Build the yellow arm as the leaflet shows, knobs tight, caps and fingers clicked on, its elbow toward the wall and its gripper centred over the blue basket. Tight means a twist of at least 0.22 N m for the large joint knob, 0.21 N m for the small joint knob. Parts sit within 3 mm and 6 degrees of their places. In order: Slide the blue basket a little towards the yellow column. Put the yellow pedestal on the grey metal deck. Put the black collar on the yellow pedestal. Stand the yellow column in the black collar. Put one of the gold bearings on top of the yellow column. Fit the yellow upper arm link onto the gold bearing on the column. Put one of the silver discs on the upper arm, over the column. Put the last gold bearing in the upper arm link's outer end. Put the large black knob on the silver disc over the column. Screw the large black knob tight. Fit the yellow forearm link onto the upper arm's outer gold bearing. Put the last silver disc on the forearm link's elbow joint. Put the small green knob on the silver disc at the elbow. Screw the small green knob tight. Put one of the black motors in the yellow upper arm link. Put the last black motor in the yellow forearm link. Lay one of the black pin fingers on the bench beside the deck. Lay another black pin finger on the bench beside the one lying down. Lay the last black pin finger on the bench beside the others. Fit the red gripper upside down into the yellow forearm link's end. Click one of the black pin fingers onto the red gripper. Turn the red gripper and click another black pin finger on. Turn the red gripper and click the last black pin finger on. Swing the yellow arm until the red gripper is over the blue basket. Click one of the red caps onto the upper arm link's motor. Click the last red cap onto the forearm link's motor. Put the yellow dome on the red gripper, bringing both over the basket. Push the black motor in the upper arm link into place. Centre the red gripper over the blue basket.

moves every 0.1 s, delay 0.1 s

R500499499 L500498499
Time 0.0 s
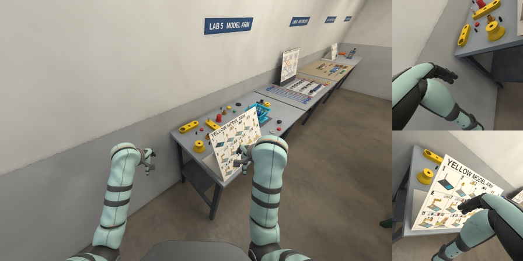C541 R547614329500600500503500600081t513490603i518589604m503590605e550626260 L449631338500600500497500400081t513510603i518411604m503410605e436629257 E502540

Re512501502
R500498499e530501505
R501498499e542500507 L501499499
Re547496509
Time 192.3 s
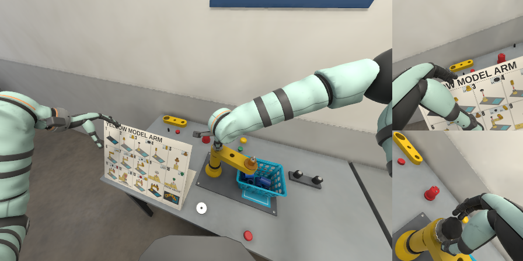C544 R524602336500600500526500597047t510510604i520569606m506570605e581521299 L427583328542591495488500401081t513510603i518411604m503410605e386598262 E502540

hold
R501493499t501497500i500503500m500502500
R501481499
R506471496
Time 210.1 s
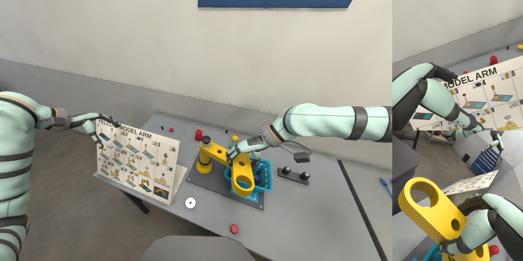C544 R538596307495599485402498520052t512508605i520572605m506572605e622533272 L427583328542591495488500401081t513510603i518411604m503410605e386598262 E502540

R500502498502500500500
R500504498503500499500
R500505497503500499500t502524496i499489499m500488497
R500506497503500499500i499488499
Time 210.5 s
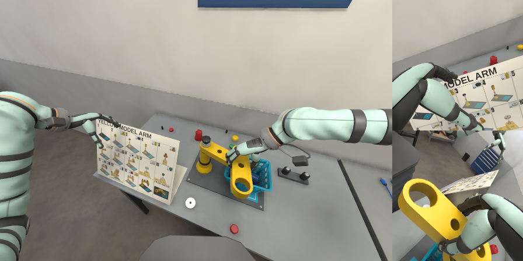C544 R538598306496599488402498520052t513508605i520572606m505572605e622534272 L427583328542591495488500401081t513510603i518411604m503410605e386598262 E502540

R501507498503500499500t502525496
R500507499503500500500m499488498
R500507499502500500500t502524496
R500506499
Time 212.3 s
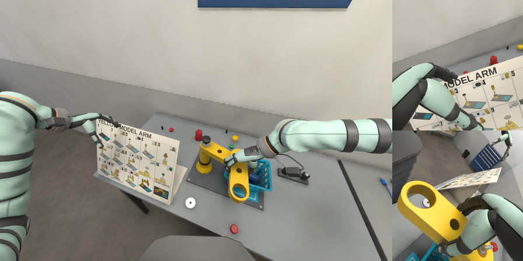C544 R538605306498600494402499520056t513505604i520574605m505574605e622536273 L427583328542591495488500401081t513510603i518411604m503410605e386598262 E502540

Rt500496500i500503500m500504500
Ri500501500m500502501
hold
R500496499t500497500i500503500m500503500
R500485499t500495500i500505500m500505500
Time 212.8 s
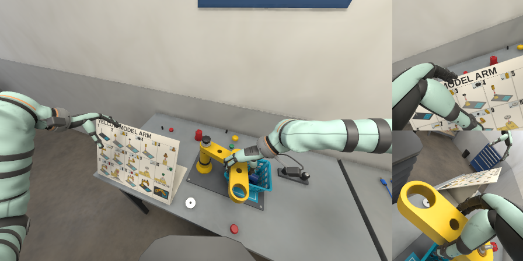C544 R538605306498600494402499520064t513501604i520577605m505578605e622536273 L427583328542591495488500401081t513510603i518411604m503410605e386598262 E502540

R500471499t500503500i500497500m500497500
R500458499t500506500i500497500m500496500
R498449499500501500500t501518500i500492500m500491499
R494446501500505500500t500502500i500498500m500498500e497476491
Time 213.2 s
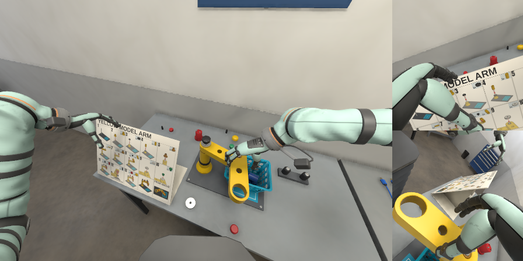C544 R538594306498600495402499520063t513502605i520577606m505577605e623531270 L427583328542591495488500401081t513510603i518411604m503410605e386598262 E502540

R489447503500509500500t500509500i500495500m500494500e493474495
R479451507501511500500t500494500i500501500m500501501
R469458510501511500500m500502500
R459472512500512500500
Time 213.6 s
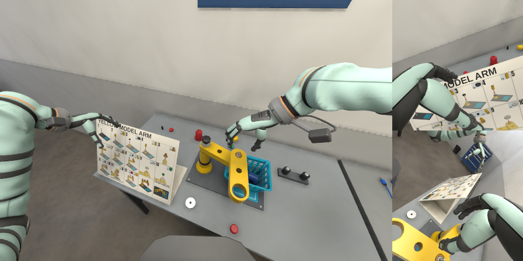C544 R532571309497600496405499532050t513510605i520573606m505572605e619520269 L427583328542591495488500401081t513510603i518411604m503410605e386598262 E502540

R453484510500514500500
R451492496501515500500
R453499480502515500500e457465509
R460510469502515500500
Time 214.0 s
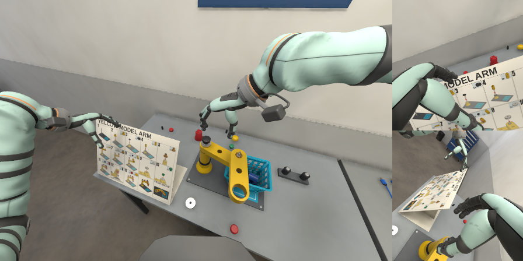C544 R513563311498600496414500551059t513504605i520575606m505575605e603509278 L427583328542591495488500401081t513510603i518411604m503410605e386598261 E502540

R467521466501516500500
R476535472501516500500
R485546482501516500500
R493551490500515500500
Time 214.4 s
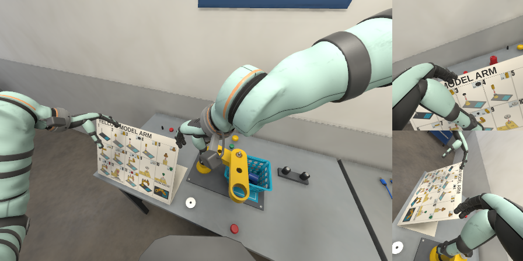C544 R498572300498600499429500570059t513504605i520575606m505575605e582496281 L427583328542591495488500401081t513510603i518411604m503410605e387598262 E502540

R498553495500515500500
R500554497501515500500
R501554497501515500500
R501554497501514500500
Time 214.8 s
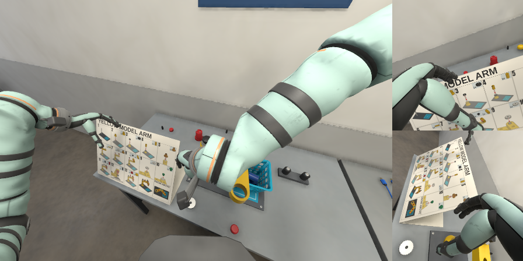C544 R495595297499600499447500585059t513504605i520575606m505575605e564504293 L427583328542591495488500401081t513510603i518411604m503410605e387598262 E502540

R501554497500513500500
R502554498500512499500
R502554499501512499500
R502553499501510500500e490564514
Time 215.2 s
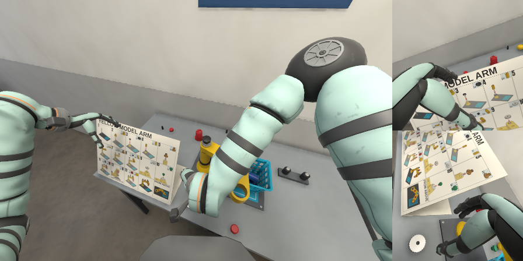C544 R495620297500600500465500594059t513504605i520575606m505575605e549524303 L427583328542591495488500401081t513510603i518411604m503410605e387598262 E502540

R501550498500508500500e508573513
R502541498e513563507
R503530498500502500500e512545502
R502516498e508525500
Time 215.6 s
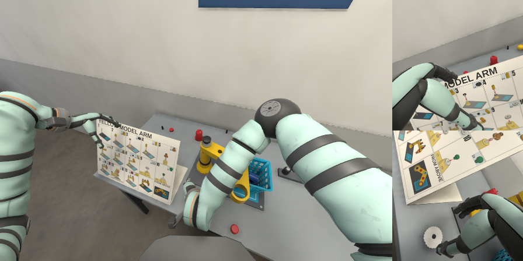C544 R495640297500600500476500597059t513504605i520575606m505575605e549551307 L428583328542591495488500401081t513510603i518411604m503410605e387598262 E502540

hold
hold
hold
R502499499
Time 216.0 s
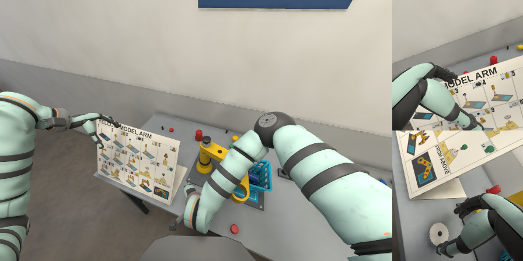C544 R495646297500600500477500597059t513504605i520575606m505575605e550558307 L427583328542591495488500401081t513510603i518411604m503410605e387598262 E502540

hold
R502499499
R502499499
R502499499
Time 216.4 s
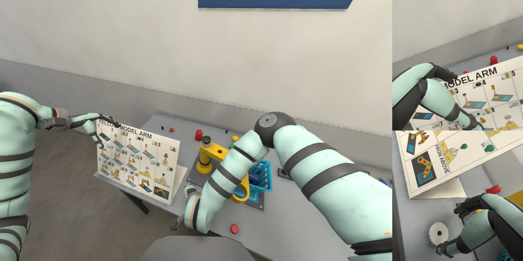C544 R495646297500600500477500597059t513504605i520575606m505575605e550558307 L427583328542591495488500401081t513510603i518411604m503410605e387598262 E502540

hold
hold
R500506499e505514499
R500514499t500501500i500499500m500497500e510527498
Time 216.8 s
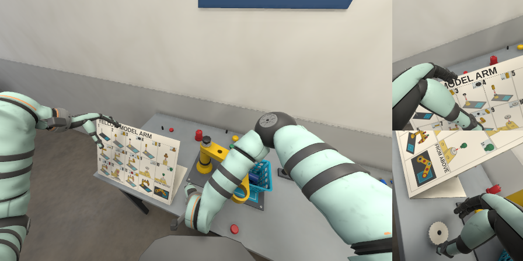C544 R496646297500600500477500597059t513504605i520575606m505575605e551558307 L427583328542591495488500401081t513510603i518411604m503410605e387598262 E502540

R500517500t500502500m500498500e512531496
R500517500t500514499i500494500m500493499e512530495
R501514499t500503500i500497500m500498500e509524495
R501512498t500510499i500494499m500494499e506518495
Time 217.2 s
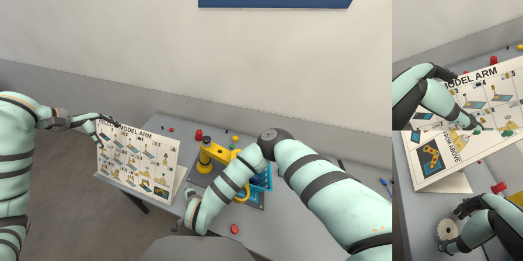C544 R495654297501600500477500597048t513511605i520571606m505571605e555570306 L427583328542591495488500401081t513510603i518411604m503410605e387598262 E502540

R501506498t500496500i500501500m500501501e503510497
hold
hold
Rt500503500i500497500m500497500
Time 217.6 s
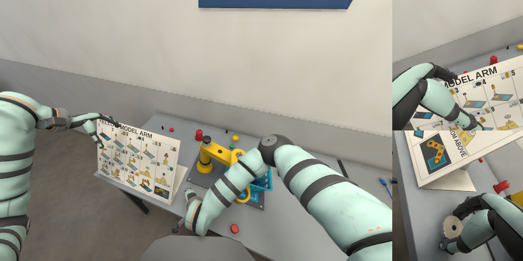C544 R495657297500600500477500597049t513509605i520571606m505571606e558575305 L428583328542591495488500401081t513510603i518411604m503410605e387598262 E502540

Ri500491500m500495500
Rt500505500i500490500m500495500
Rt500504500i500495500m500494500
Rt500504500m500495500
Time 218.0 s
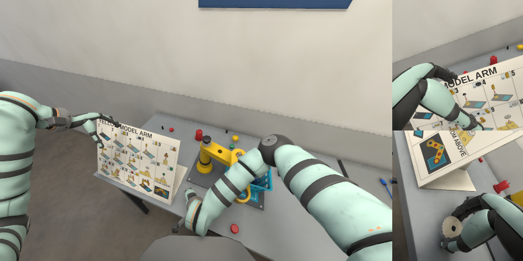C544 R495657297500600500477500597041t513512605i520564606m505567606e558575305 L428583328542591495488500401081t513510603i518411604m503410605e387598263 E502540

Rt500512498i499493498m500495498
Rt502525494i499487497m500490496
Rt502527493i499486497m500488496
R501497500t502522495i499489498m500490497
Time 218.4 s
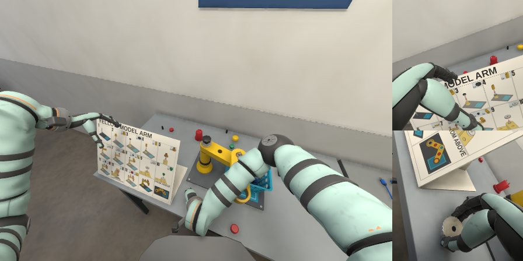C544 R495657297500600500477500597036t513515604i520562605m505564605e558575305 L428583328542591495488500401081t513510603i518411604m503410605e387598262 E502540

R501488500t501520496i498490498m500491498
R501475499t501518496i498491498m499492498
R501463499501498500500t501516496i499492498m499493498
R501454499501495500500t501515497e505464507
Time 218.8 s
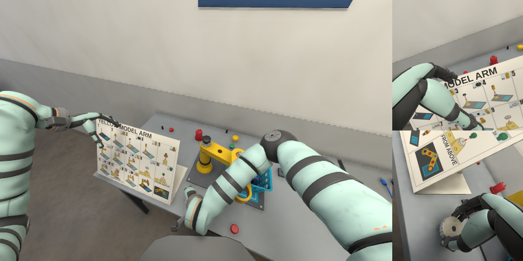C544 R495649297500600500476500597036t513514605i520562605m505564605e558572305 L428583328542591495488500401081t513510603i518411604m503410605e387598262 E502540

R501450499500492500500t501516496e508457507
R502449501500490500500t502520496i499490498m500491498e514456504
R505449505500488500500t502523495i499489498m500490498e522455501
R509449509500487500500t502525494i498487498m500488497
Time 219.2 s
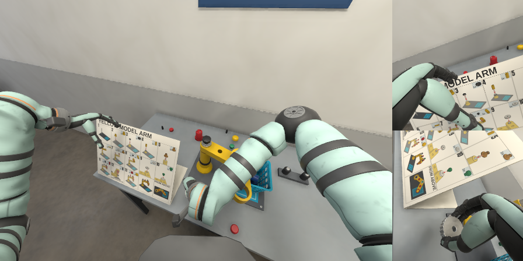C544 R496628298500600501464499593036t513514604i520562605m505564605e563555308 L427583328542591495488500401081t513510603i518411604m503410605e387598262 E502540

R513452514501486500500
R516455519501485500500t501522494
R521461524500485500500t501520495i499488497m500490497
R525466529500484500500t501518497i499490498m500491498
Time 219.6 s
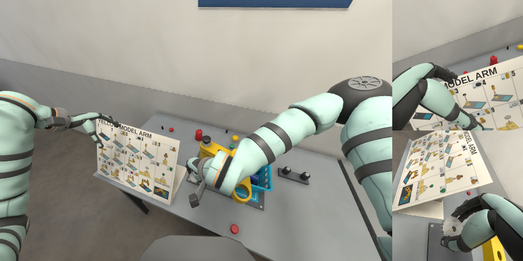C544 R502607305500600502444499583035t513515604i520562606m505564605e579536304 L427582328542591495488500401081t513510603i518411604m503410605e386598262 E502540

R529470530500484500500t501516497i499491498m501492498
R534473528500485500500t501515497i499492498m501493498
R539474520500486501500t501514498
R543475512501487501500t500513498i499493499m500494499
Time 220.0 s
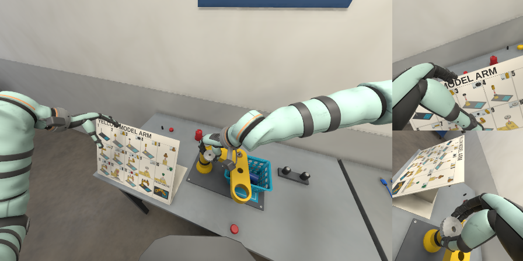C544 R513596316499600501428499570036t513514604i520561606m505564605e600527292 L427582328542591495488500401081t513510603i518411604m503410605e386598262 E502540

R546477506501488500500t501515497m500493498
R546480502500489499500t501517496i499492498
R541491500500492499500t501517497i499491498
R533503500500496500500m499492498e516505479
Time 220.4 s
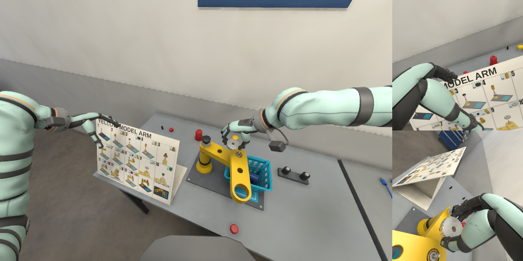C544 R534586321498600503416497554036t513514604i520561605m506564605e616524275 L427582328542591495488500401081t513510603i518411604m503410605e386598262 E502540

R519514500499498499500t502519496i499490498m499491498
R506519499
R500513499
hold
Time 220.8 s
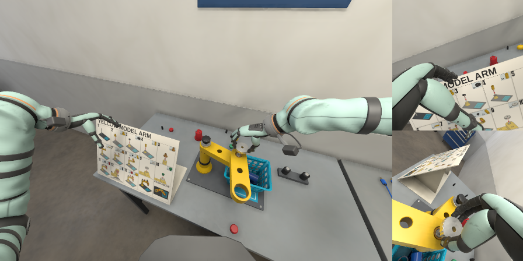C544 R541591321498600502415497552036t513514604i520561605m505563605e621527271 L427583328542591495488500401081t513510603i518411604m503410605e386598262 E502540

hold
hold
hold
Rt501518497
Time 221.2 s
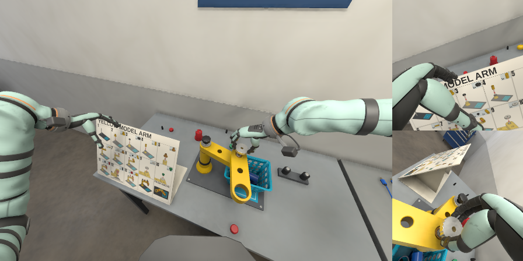C544 R541593321498600502415498552036t513514604i520561605m505563605e621527271 L427583328542591495488500401081t513510603i518411604m503410605e386598262 E502540

R499499499
hold
hold
Rt501517497i499491498m501493498
Rt501516497i499492498
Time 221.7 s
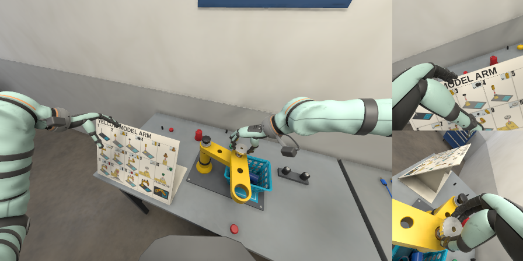C544 R541593321498600502415498552036t513514605i520561605m505563605e621527271 L427583328542591495488500401081t513510603i518411604m503410605e386598262 E502540

hold
R500504498500500501500
R500509498
R500510498t501517497
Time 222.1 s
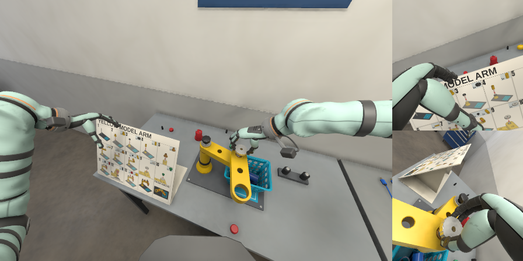C544 R541594321498600502415497552036t513514605i520561605m506564605e621528271 L427583328542591495488500401081t513510603i518411604m503410605e386598262 E502540

R500509499
R500508499
R500508499
hold
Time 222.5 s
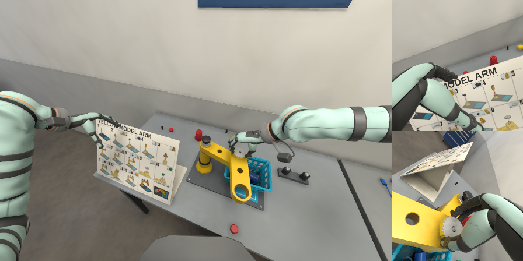C544 R541599320498600502415497552036t513514605i520561605m506564605e621530272 L427583328542591495488500401081t513510603i518411604m503410605e386598262 E502540

R500500499
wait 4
Rt501510498i499495499m500496499
Rt500501500i500499500m500499500
Rt500499500i500501500m500501500
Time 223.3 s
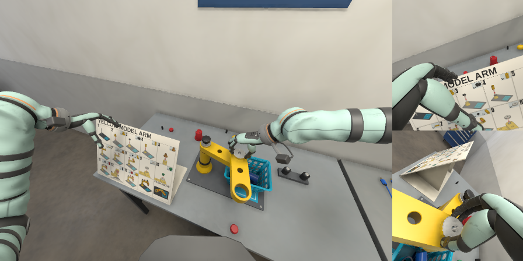C544 R541600321498600502415497552036t513514605i520561605m506564605e621530273 L427583328542591495488500401081t513510603i518411604m503410605e386598262 E502540

Rt500499500i500502500m500502500
Rt500499500i500502500m500502500
Rt500498500i500503500m500503500
Rt500495500i500506500m500505500
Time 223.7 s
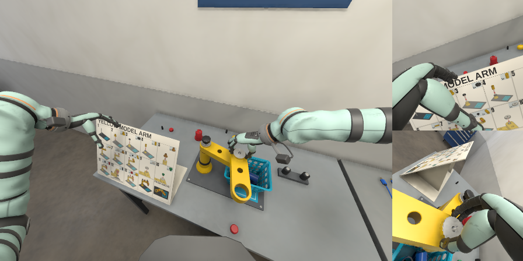C544 R541600321498600502415497552040t513512605i520563605m506566606e621530273 L427583328542591495488500401081t513510603i518411604m503410605e386598262 E502540

Rt500497500m500504500
hold
hold
R501494498t500496500i500505500m499504500
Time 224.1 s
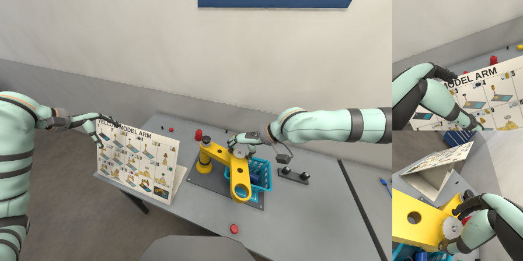C544 R541600321498600502415497552049t513508605i521569605m506570606e621530273 L427583328542591495488500401081t513510603i518411604m503410605e386598262 E502540

R501483498t500495500i499506500m499505500
R502477505t500503500i499498500m500498500
R506480517t500516499i499491500m500491499
R509494526t500504500i500496500m500496500
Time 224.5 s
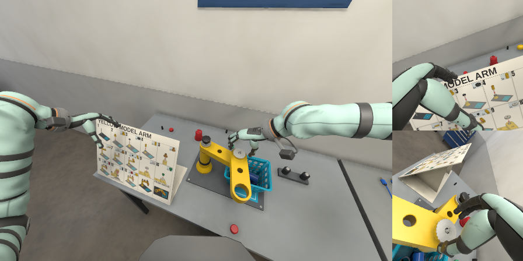C544 R541594322498600502415497552055t513505605i520573605m505573606e621528271 L427583328542591495488500401081t513510603i518411604m503410605e386598262 E502540

R511514531t500505500i500497500m500496500
R512528533t500497500i501500500m500500501
R511533532m500499500
R510535531500500499500
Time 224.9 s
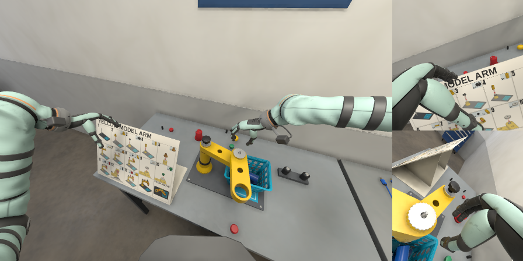C544 R546599335497600501414497552041t513514605i520567605m505567606e619533277 L427583328542591495488500401081t513510603i518411604m503410605e386598262 E502540

R510535530e488525520
R509535530501501499500m500501500e486527520
R507535531e485529518
R507535531e482533519
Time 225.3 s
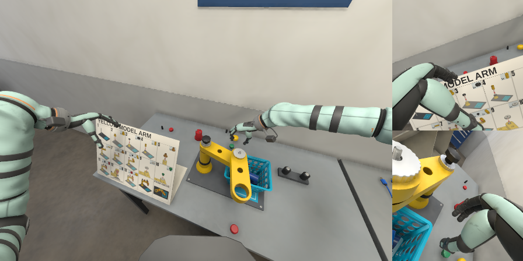C544 R549612347498600500414499551042t513512604i520567605m505567605e614544285 L427582328542591495488500401081t513510603i518411604m503410605e386598262 E502540

R507536531e479535518
R506536531501500499500
R506535531
R505532527501501499500
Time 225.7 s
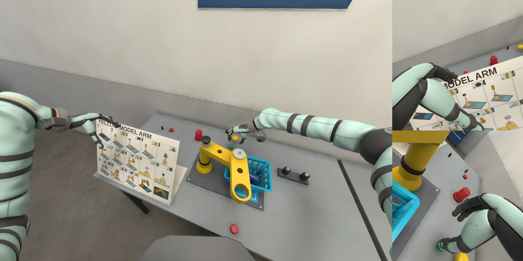C544 R553631363499600500414499552043t513512604i520567605m505567605e605560293 L427583328542591495488500401081t513510603i518411604m503410605e386598262 E502540

R504525520
R503516511
hold
R501500500
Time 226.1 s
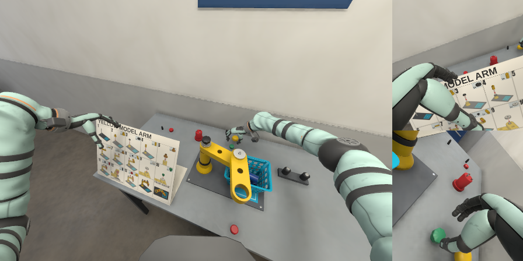C544 R554642372499600500415499552043t513512604i520567605m505567605e594572297 L427583328542591495488500401081t513510603i518411604m503410605e386598261 E502540

hold
hold
R500507498
R501515497500500499500t500503500i500497500m500497500
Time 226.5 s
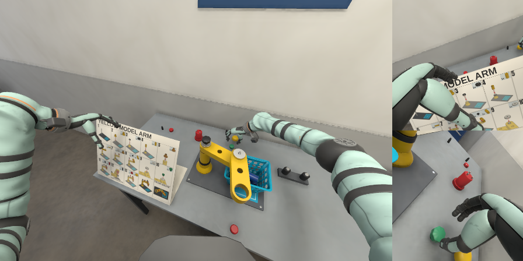C544 R555643373500600500415499552043t513512604i520567605m505567605e593572297 L427583328542591495488500401081t513510603i518411604m503410605e386598262 E502540

R501517497t500505500i499497500
R501516498t501515498i499493499m500493498
R500514498t500503500i500498500m500498500
R500511498t500497500i500501500
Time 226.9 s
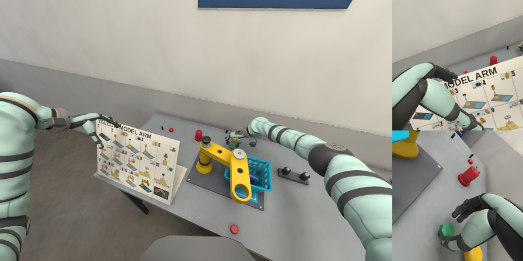C544 R555650372500600500415500552037t513515604i520564605m505565605e590578297 L427583328542591495488500401081t513510603i518411604m503410605e386598261 E502540

R500506498
Ri500501500m500501500
hold
Rt500502500i500497500m500497500
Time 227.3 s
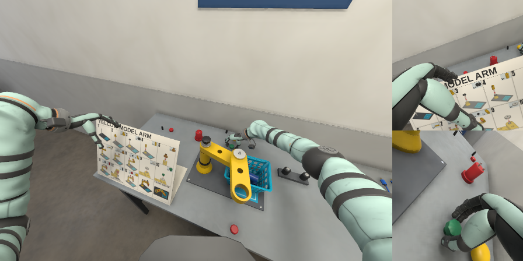C544 R555654372500600500415500552036t513515604i520564605m505563605e588580297 L427583328542591495488500401081t513510603i518411604m503410605e386598261 E502540

Rt500508500i500492500m500491500
Rt500504500i500496500m500496500
Rt500510498i500496499m500496498
Rt502521494i499491497m500491496
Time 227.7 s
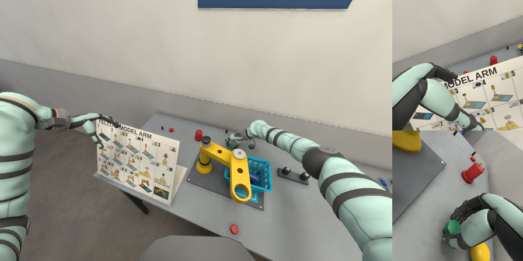C544 R555654372500600500415500552026t513520604i520558605m505558605e588580297 L427583328542591495488500401081t513510603i518411604m503410605e386598262 E502540

Rt503531488i498485495m499485494
R500496499t503529487i498485495m499484493
R500486499t502526489i498486496m499484494
R500474498t501519493i499490497m500487495e514481501
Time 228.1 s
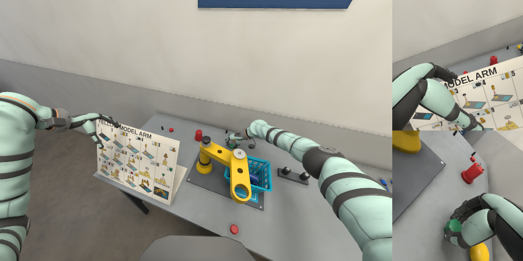C544 R555654372500600500415500552019t514525604i520556604m505558604e588580297 L427583328542591495488500401081t513510603i518411604m503410605e386598261 E502540

R501461495500498500500t501521492i499489497m500486495e520471500
R499451492500496500500t502525490i499488496m500485494
R497447487500494501500t502528488i498486496m500484494
R495449481500492501500t502529487i498486495m500483493
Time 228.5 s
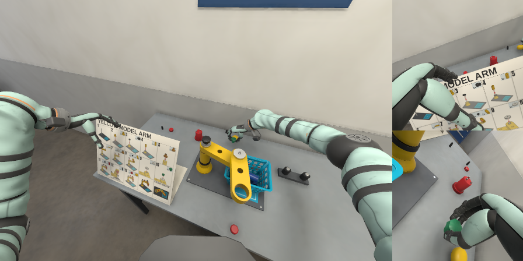C544 R554635370501600501413500549019t514524604i520555604m504558605e597568296 L427583328542591495488500401081t513510603i518411604m503410605e386598261 E502540

R493451476500490500500e519469491
R492452472500489500500e517469490
R491456468499489501500e516473488
R490458465499488501500
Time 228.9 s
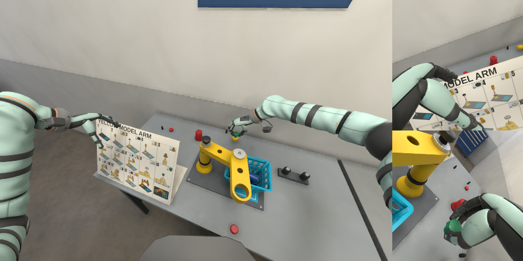C544 R551615360501600502407500536019t513524604i521554604m505557605e607554292 L427583328542591495488500401081t513510603i518411604m503410605e386598262 E502540

R490460462499488501500
R490460462499488501500
R491460462500489500500
R492461461500489500500
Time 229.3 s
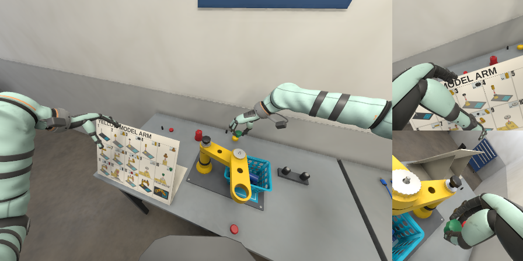C544 R546597344500600503402499519019t513524604i521554604m505557605e614543285 L427583328542591495488500401081t513510603i518411604m503410605e386598262 E502540

R493462459499490501500e510480483
R493466459499491501500e508481484
R493482463499493500500
R494499469499496500500
